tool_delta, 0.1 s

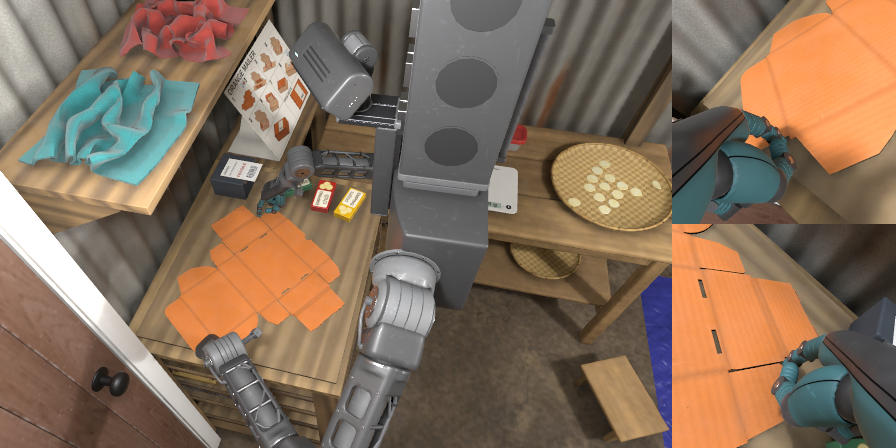R -194 1191 946, 13 99 -1, -99 13 9, 0, tips 33 78 94, 28 112 121, 6 40 64, -10 38 58. L -300 1190 464, 10 99 -7, 77 -12 -62, 0, tips 33 -78 94, 29 -109 122, 5 -40 64, -10 -38 59. Base. Camera 1216, -1 80 60, 100 2 0

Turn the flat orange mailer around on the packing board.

R490466506501497471500t500500500i500494502m500500500r500500500 L493475500498500497500t500500500i498499500m500500500r500500500
